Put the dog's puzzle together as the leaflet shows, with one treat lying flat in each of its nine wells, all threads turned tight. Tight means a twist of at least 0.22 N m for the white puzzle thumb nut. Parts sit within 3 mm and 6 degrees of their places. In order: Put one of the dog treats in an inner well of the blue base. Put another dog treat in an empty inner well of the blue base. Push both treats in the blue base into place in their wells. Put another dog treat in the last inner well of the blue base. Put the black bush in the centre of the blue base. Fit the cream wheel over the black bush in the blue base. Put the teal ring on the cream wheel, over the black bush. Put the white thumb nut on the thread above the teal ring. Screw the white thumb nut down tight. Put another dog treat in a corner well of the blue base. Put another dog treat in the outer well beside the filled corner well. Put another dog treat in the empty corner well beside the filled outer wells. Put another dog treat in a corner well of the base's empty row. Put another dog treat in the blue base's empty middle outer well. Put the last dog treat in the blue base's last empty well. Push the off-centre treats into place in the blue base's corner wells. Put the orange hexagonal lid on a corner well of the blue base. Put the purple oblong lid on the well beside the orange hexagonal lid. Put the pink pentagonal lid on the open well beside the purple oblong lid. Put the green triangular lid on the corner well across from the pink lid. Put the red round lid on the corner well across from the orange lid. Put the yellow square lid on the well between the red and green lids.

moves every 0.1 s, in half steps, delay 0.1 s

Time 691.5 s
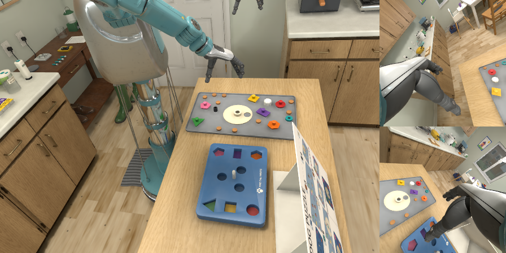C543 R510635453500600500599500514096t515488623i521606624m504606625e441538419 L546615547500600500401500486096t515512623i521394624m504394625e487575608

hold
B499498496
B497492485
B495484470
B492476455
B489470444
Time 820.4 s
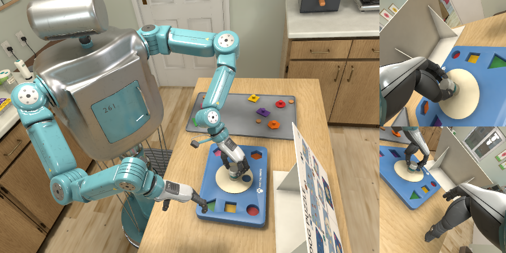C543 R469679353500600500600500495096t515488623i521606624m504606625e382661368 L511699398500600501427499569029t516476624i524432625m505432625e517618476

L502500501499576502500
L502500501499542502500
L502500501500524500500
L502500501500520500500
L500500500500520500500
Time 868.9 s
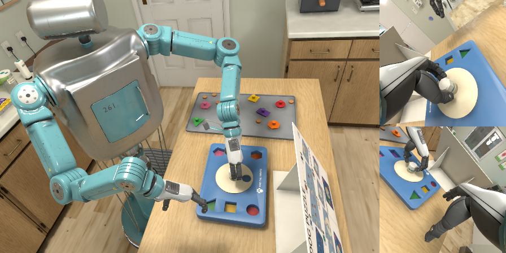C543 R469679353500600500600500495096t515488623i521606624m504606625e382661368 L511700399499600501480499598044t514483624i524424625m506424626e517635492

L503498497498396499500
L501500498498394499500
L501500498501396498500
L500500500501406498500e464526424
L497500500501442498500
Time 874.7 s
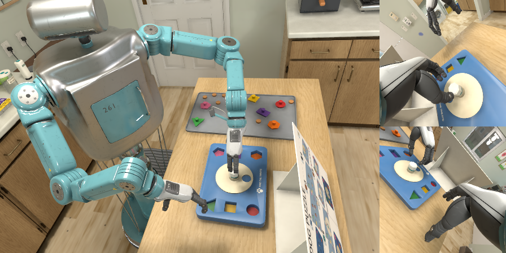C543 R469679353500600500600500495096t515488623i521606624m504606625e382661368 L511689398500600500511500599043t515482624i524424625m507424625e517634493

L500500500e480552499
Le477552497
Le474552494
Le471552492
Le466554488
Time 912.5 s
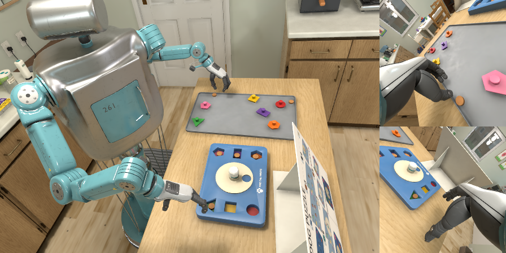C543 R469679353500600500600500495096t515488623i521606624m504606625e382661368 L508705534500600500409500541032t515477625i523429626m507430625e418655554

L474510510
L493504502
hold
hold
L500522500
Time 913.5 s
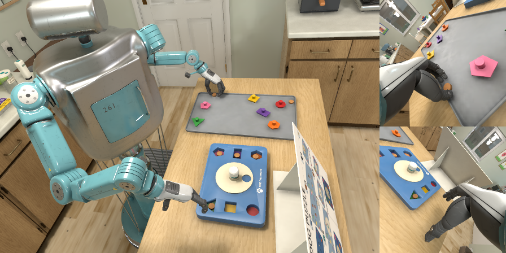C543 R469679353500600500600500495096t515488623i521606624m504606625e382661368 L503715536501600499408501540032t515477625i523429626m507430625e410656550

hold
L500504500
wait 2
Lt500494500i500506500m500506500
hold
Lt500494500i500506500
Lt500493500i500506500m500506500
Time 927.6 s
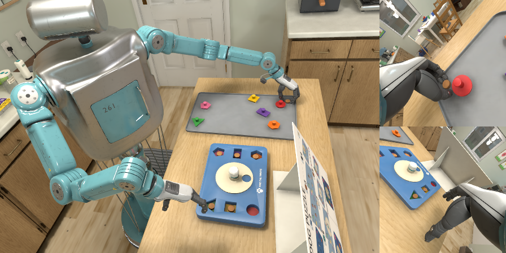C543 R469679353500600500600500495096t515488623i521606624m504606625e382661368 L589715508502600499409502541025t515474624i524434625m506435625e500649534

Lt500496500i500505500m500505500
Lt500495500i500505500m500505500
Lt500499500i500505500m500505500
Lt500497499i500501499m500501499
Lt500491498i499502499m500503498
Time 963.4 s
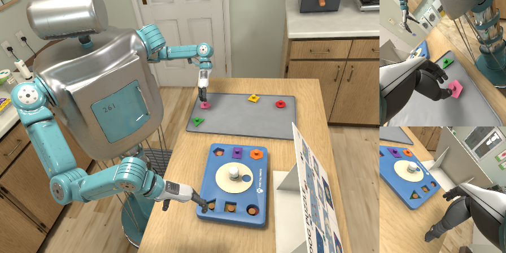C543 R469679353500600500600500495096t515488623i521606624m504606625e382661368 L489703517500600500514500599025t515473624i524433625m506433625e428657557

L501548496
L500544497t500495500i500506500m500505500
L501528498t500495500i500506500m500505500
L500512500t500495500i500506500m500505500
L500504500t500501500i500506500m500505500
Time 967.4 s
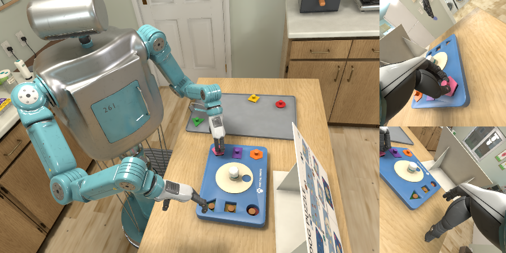C543 R469679353500600500600500495096t515488623i521606624m504606625e382661368 L499705433501600495480505598007t516464624i524443625m507442625e463683517

L500512500
hold
hold
hold
Lt500493498i499504499m500504499
Lt500499500i500501500m500501500
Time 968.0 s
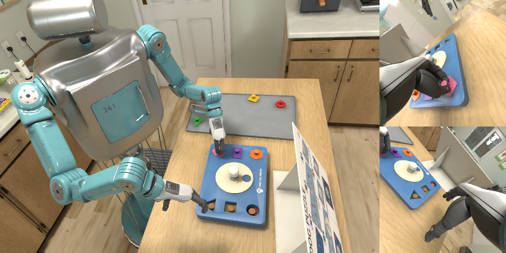C543 R469679353500600500600500495096t515488623i521606624m504606625e382661368 L499707433501600495480505598007t516464624i524443625m507442625e462683518

Lt500501500i500499500m500499500
Lt500502500i500498500m500498500
Lt500502500i500498500m500498500
Lt500503500i500497500m500497500
Lt500507500i500494500m500493500
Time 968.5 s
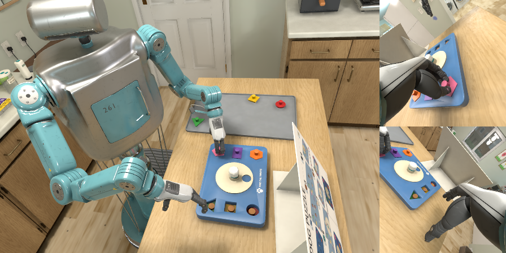C543 R469679353500600500600500495096t515488623i521606624m504606625e382661368 L499707433501600495480505598013t516467624i524440625m507439625e462683518

Lt500508500m500495500
Lt500508500
Lt500506500i500498500
L500490503
L501470506500502500500t500500501
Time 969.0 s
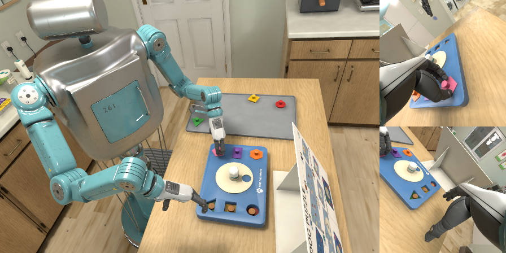C543 R469679353500600500600500495096t515488623i521606624m504606625e382661368 L499707433501600495480505598027t515476624i524434625m507434625e462683518

L504456521500508500500t500497501
L508454548501516498500
L509460572503524500500e524472556
L505470586503530500500e516466569
L497482593503534500500e503462575
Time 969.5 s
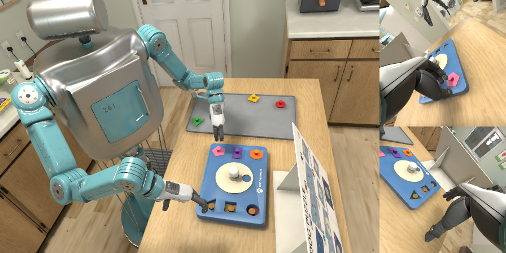C543 R469679353500600500600500495096t515488623i521606624m504606625e382661368 L501696445501600495493505600025t516474625i524434625m507434625e467679525

L490490592503536500500
L481496587503534500500
L472502585503534500500
L462506582504534501500e463470555
L454508579504534501500e455472549
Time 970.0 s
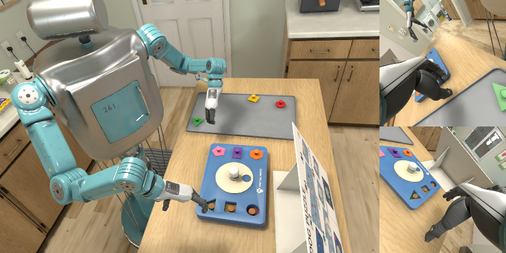C543 R469679353500600500600500495096t515488623i521606624m504606625e382661368 L496695468501600497524503597025t516474625i524434625m507434625e464669544

L447514575503534500500e446472544
L439520572503534500500
L441528560503530503500
L453536542503522503500
L470532524503514500500
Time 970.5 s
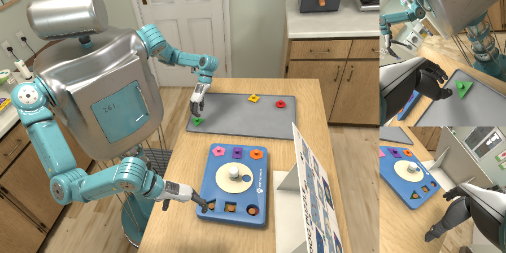C543 R469679353500600500600500495096t515488623i521606624m504606625e382661368 L481700486500600499551501586025t516474625i524434625m507434625e450662555

L486518511503506500500
hold
hold
hold
L501526496t500494500i500505500m500505500
L499548494
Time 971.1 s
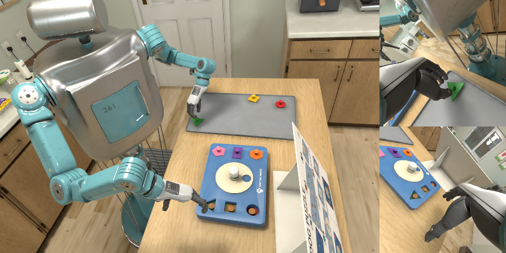C543 R469679353500600500600500495096t515488623i521606624m504606625e382661368 L478703488500600500555500584025t516474625i524434625m507434625e446660557

L500544497t500494500i500505500m500505500
L500526500t500494500i500506500m500505500
L500512500t499494500i500505500m500505500
Lt500496498i499502499m500501499
Lt501491497i499503499m499503498
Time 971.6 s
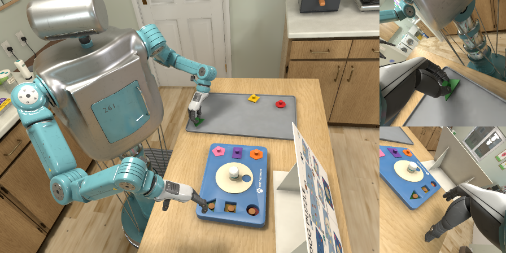C543 R469679353500600500600500495096t515488623i521606624m504606625e382661368 L478712488500600500555500584011t515467625i525441626m507440626e445662555

L500500500t502486494i498505497m499505496
Lt502486495i498506498m499506497
L500498500t501486495i498508497m500507497
L501486498t501487496
L503472493
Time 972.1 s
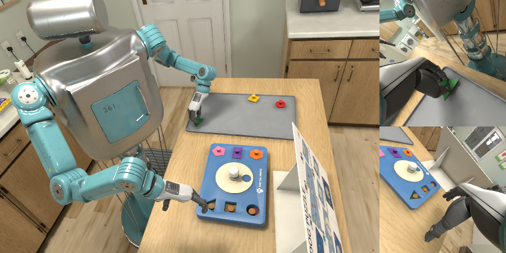C543 R469679353500600500600500495096t515488623i521606624m504606625e382661368 L478712488500600500555500584008t516463624i523440625m506441624e445662555

L511466470e530512486
L521466445500498500500
L530470422
L534472407499496502500
L534476398499494502500
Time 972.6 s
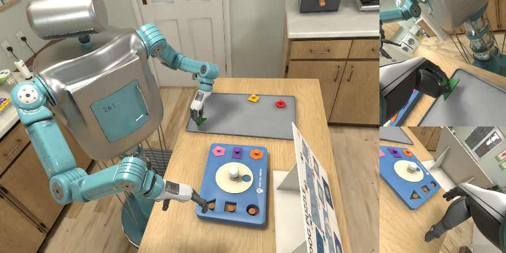C543 R469679353500600500600500495096t515488623i521606624m504606625e382661368 L482704477500600500554500584008t516464624i523441625m506441624e456666550

L529478395500494500500e578534417
L526480392498492499500e566534407
L523482390498490499500e555528403
L520484390497488500500e545522400
L516486389497488500500e534518398
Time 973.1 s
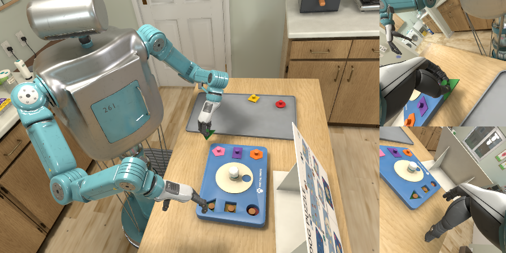C543 R469679353500600500600500495096t515488623i521606624m504606625e382661368 L490698449500600501548499588008t516464624i523441625m506441624e476674528

L510490390498486499500e525516397
L507490387498484499500e515510396
L502492386497482500500e506506397
L497494387497482500500e498502401
L494498387498482499500t500487496
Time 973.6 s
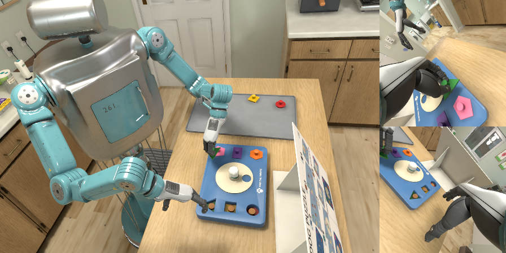C543 R469679353500600500600500495096t515488623i521606624m504606625e382661368 L493695419500600501536500593008t516464624i523441625m506441624e483677500

L491500387498480499500
L486504388497478500500
L480508388497476500500e493480422
L478516394498476499500e511470436
L480524404498478499500e516466446
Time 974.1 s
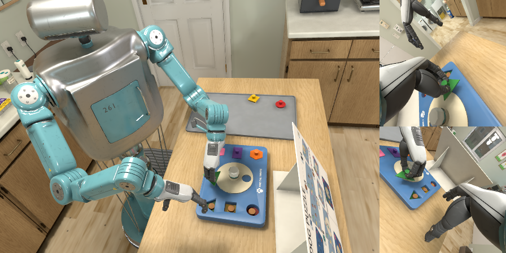C543 R469679353500600500600500495096t515488623i521606624m504606625e382661368 L491695389500600501518500598008t515464624i523441625m506441624e482674476

L483536429497484500500e515474463
L487540453497488500500e511482480
L492530478e506492492
hold
hold
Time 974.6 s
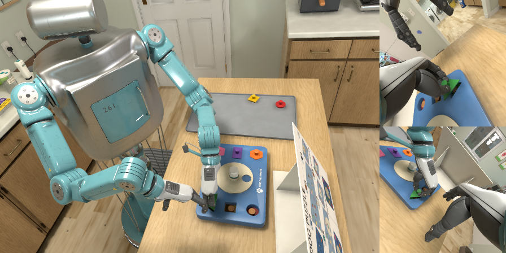C543 R469679353500600500600500495096t515488623i521606624m504606625e382661368 L488703373500600500504500600008t515464624i523441625m506441624e485667467

hold
hold
L500508503497496503500
L499514504493494505500e505506517
L499514504495496503500e509502515
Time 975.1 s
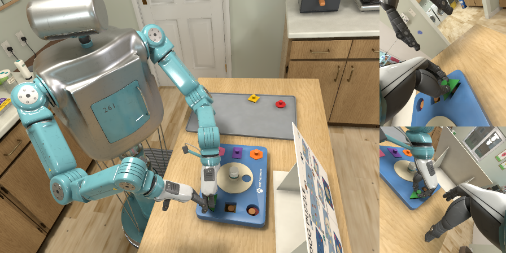C543 R469679353500600500600500495096t515488623i521606624m504606625e382661368 L487704373499600499503501600008t515464624i523441625m506441624e485668468

L499512502e509498508
L498514499
L501512498
hold
hold
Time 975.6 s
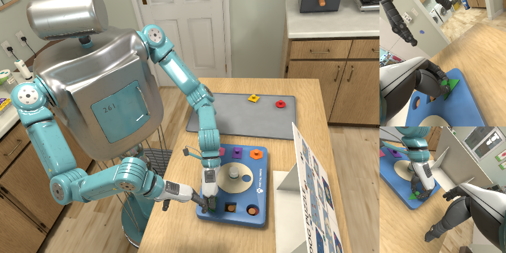C543 R469679353500600500600500495096t515488623i521606624m504606625e382661368 L487707373498600497502503600008t515464624i523441625m506441624e486668470

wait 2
Lt500493498i500504499m500503499
Lt500499500i500501500m500501500
Lt500501500i500499500m500499500
Lt500502500i499498500m500498500
Lt500502500i499498500m500497500
Lt500503500i500497500m500497500
Lt500508500i500494500m500494500
L500502500t500510500m500496500
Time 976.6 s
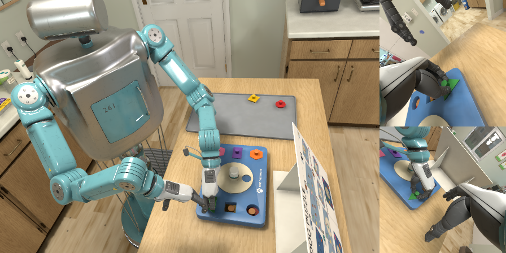C543 R469679353500600500600500495096t515488623i521606624m504606625e382661368 L487707373498600497502503600014t515466624i523437625m506437625e486668470

Lt500510500i500497500
Lt500507500
L502488501t500501500
L503468505500498500500t500498500
L515452520500496500500t500497500
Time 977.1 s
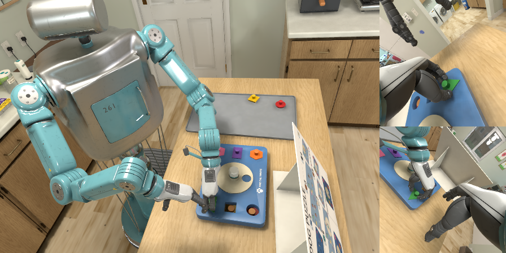C543 R469679353500600500600500495096t515488623i521606624m504606625e382661368 L487706373498600497502503600028t515476624i523433625m506434625e487668470

L533446542500494500500
L548452565502492501500
L557464579502490501500
L563474587502490501500
L566480590502490501500
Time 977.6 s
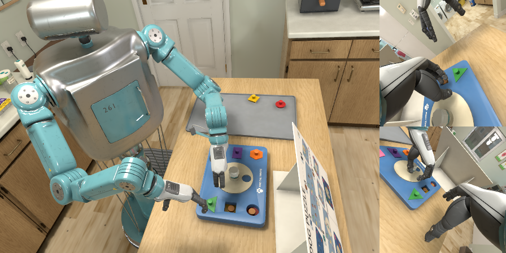C543 R469679353500600500600500495096t515488623i521606624m504606625e382661368 L498694389498600497494503600025t515474624i523433625m506434625e494667481

L566486590503488500500m500499500
L566490590503488500500
L568494591500488500500
L568496591500490500500
L566498593503490500500
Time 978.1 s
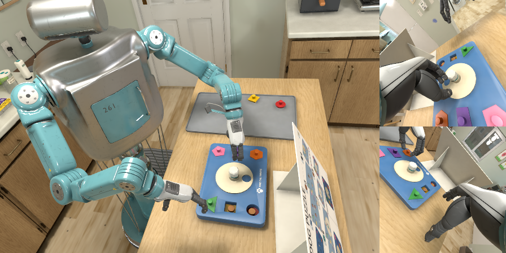C543 R469679353500600500600500495096t515488623i521606624m504606625e382661368 L516691413498600497484503599026t515474624i523433625m507433625e500663504

L566498593503488500500
L566500590502488501500
L566502590502488501500
L568504591501488498500
L568506591501488498500
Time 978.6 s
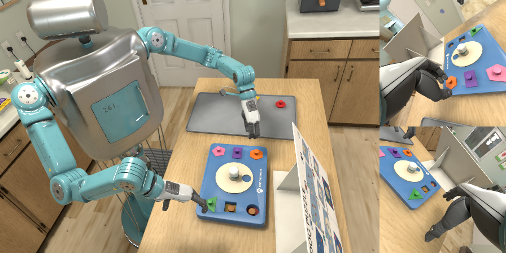C543 R469679353500600500600500495096t515488623i521606624m504606625e382661368 L533691437498600498473501596026t515474624i523433625m507433625e502654525

L568508591501488498500
L568508591502488501500
L565508591502488501500
L565508591501488498500
L566512590501488498500
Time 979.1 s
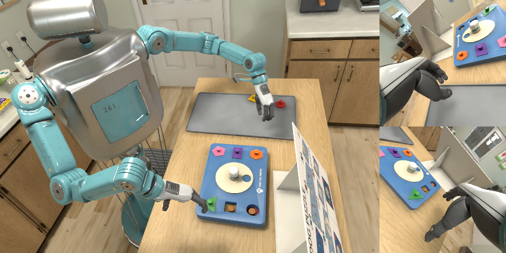C543 R469679353500600500600500495096t515488623i521606624m504606625e382661368 L551693462499600498463501593026t515474624i523433625m507433625e499644540

L568514591503488500500
L568514591503488500500
L566516590501488498500
L565518589501488498500
L563520587501490498500
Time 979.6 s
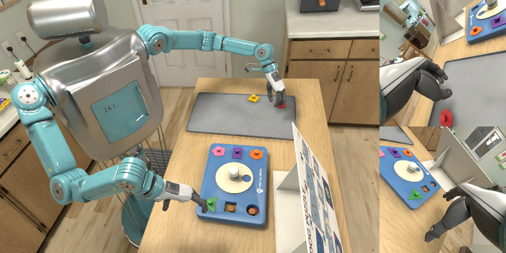C543 R469679353500600500600500495096t515488623i521606624m504606625e382661368 L569696486499600499453501588026t515474624i523433625m507433625e498642543

L556526577503490500500
L544532559503492500500
L528528538503494500500
L512516517
hold
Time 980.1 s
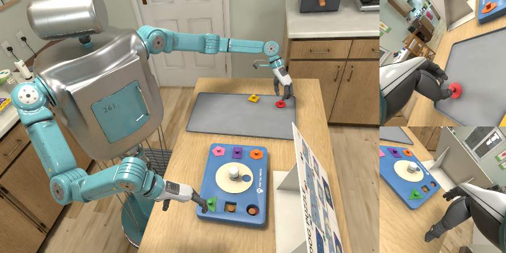C543 R469679353500600500600500495096t515488623i521606624m504606625e382661368 L580703502499600499447500585026t515474624i523433625m507433625e501644537

L500500500
hold
L501504498t500498500i500502500m500502500
L501526498t500496500i500505500m500504500
L501548498
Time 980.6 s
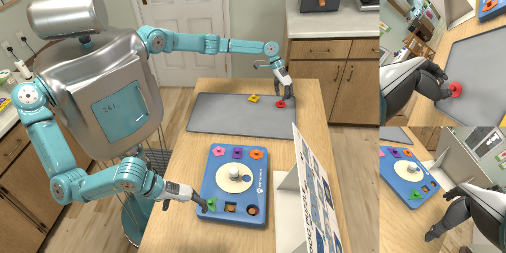C543 R469679353500600500600500495096t515488623i521606624m504606625e382661368 L580704503500600500447500585024t515473624i523434625m507434625e501644537

L501544498t500496500i500505500m500504500
L500526500t500497500i500505500m500504500
L500510500t500497500i500505500m500504500
L500504500t500502500i501500500m500504500
L500502500i500499500m500504500
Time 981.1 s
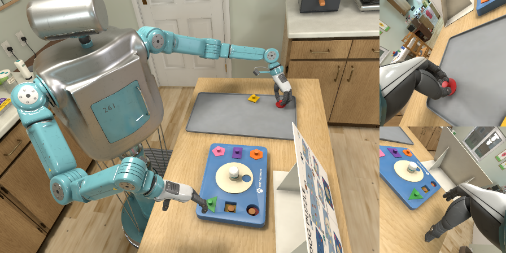C543 R469679353500600500600500495096t515488623i521606624m504606625e382661368 L580712502500600500447500585013t515469624i524441626m507440625e502648533

Lm500505500
Lm500505500
L500496500m500505500
L500484500t500497500i500502500m500501500
L498470499t500492499i500504499m500501499
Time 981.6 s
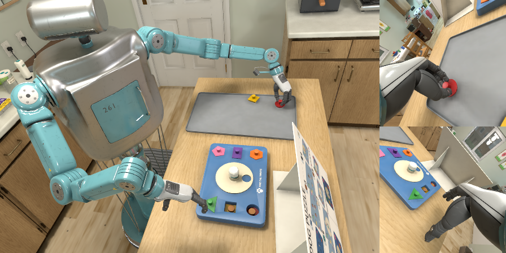C543 R469679353500600500600500495096t515488623i521606624m504606625e382661368 L580711502500600500447500585014t515472624i524440626m507446626e502648533

L487462484t501491498m500501498
L472462464t500492498i500504499m499504498
L454468439t500493498i499504499m499506498
L443476421t500492498m499507497
L438484411t500491497i499505498
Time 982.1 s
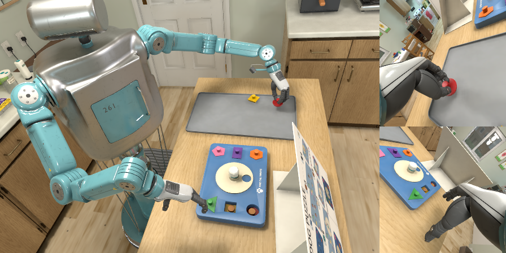C543 R469679353500600500600500495096t515488623i521606624m504606625e382661368 L573703493500600501447499585009t516468624i524443625m506445625e498645541

L440486410t500489497i499505498m500506497
L439488407t501487496i499506498m500506497
L440490405t501486496i499506498m500507497
L445492403
L447492403i499507498
